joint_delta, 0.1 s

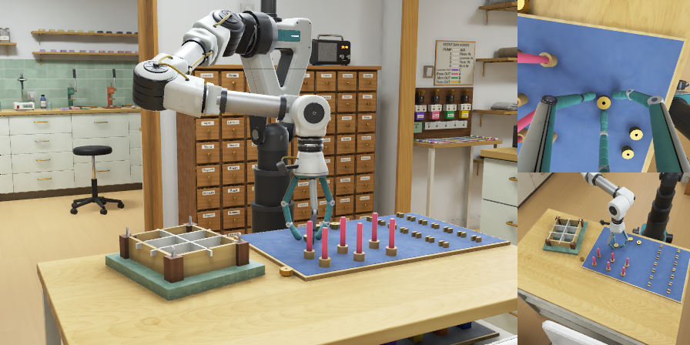R joints 52 58 -76 119 62 -83 -87, 469 -256 781, 0 0 -100, -84 53 0, 38, tips 0 -25 199, 22 13 199, -22 13 199. Torso joints 387. Base. Camera 1464 -1134 1145, -80 58 -16, 59 81 0

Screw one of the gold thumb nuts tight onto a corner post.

R499500500499499502499499t500500500i499500500m500500500 B500500500
